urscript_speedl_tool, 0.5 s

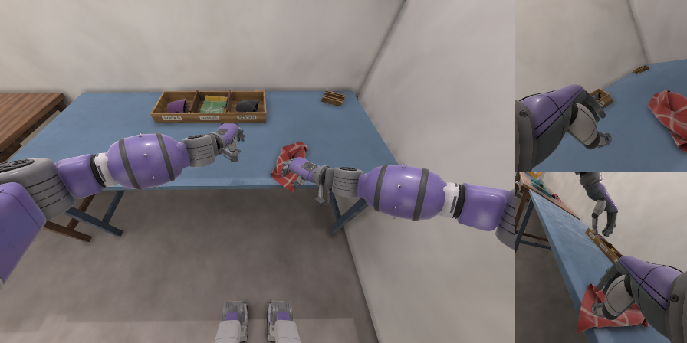R 120 536 359, -20 95 25, -63 -33 70, 27, tips 15 26 124, 21 68 125, 4 68 125, -13 68 122. L -67 453 451, 24 91 33, -17 37 -91, 31, tips 15 -24 124, 21 -70 126, 4 -70 125, -13 -70 122. Base. Head 0 54. Camera 601, 0 81 59, 100 0 0

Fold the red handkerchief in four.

speedl(in_tool([0.006, -0.017, -0.008, -0.35, -0.21, 0.49]), a=5) # right
rq_move(159) # right
set_thumb([0.000, -0.008, 0.000]) # right
set_index([0.000, 0.009, 0.000]) # right
set_middle([0.000, 0.009, 0.000]) # right
set_ring([0.000, 0.010, 0.000]) # right
speedl(in_tool([0.000, 0.000, 0.000, 0.00, 0.00, 0.00]), a=5) # left
rq_move(173) # left
set_thumb([0.000, 0.000, 0.000]) # left
set_index([0.000, 0.000, 0.000]) # left
set_middle([0.000, 0.000, 0.000]) # left
set_ring([0.000, 0.000, 0.000]) # left
set_base([0.000, 0.000, 0.000])
set_head([0.00, 0.00])
